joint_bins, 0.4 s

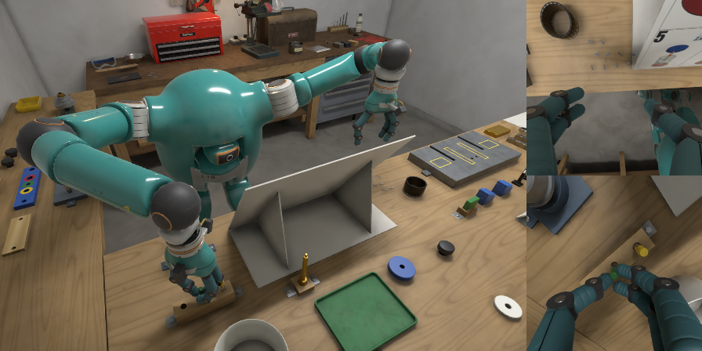R joints 135 55 -99 77 113 -84 -10, 599 -141 71, 0 0 -100, 54 84 0, 1, tips 0 -10 145, 12 10 147, -12 5 145. L joints 126 122 -72 120 -63 106 -60, 338 425 159, -1 -1 -100, 0 -100 1, 74, tips 0 46 145, 12 -45 146, -12 -45 146. Torso joints 358. Base. Camera 930 -119 603, -74 25 -62, 33 94 -1

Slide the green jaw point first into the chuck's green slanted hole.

131 128 130 126 129 123 128 0 128 130 127 128 125 126 128 126 127 128 128 128 128 128 128 128 150 128 128 128 128 128 128 128 128 128 128 128 128 128
